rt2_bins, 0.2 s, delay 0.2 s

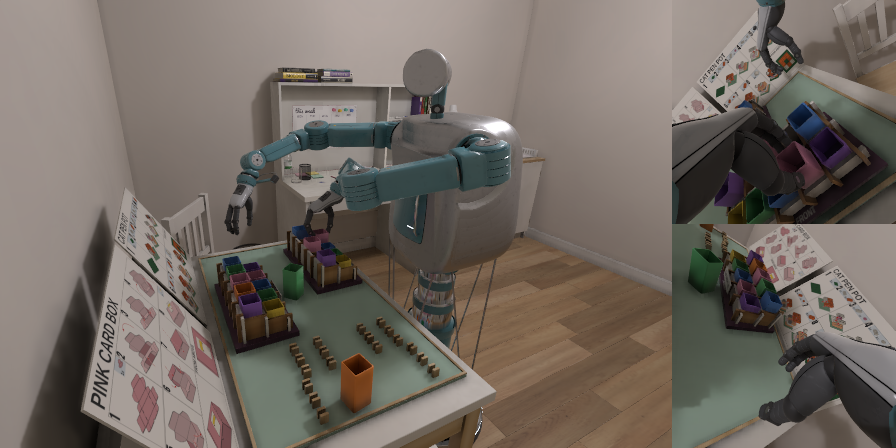R 634 -196 120, 0 0 -100, 63 78 0, 63, tips 15 8 124, 24 86 126, 6 85 126. L 390 -117 111, 1 1 -100, -99 -17 -1, 39, tips 15 -17 124, 24 -72 125, 6 -72 125. Base. Camera 651 943 564, -27 -89 -37, -96 28 2

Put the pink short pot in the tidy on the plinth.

0 128 128 128 128 128 128 86 128 128 128 128 128 128 128 128 128 128 128 123 128 128 128 189 128 128 128 128 128 128 128 128 128 128 128 128
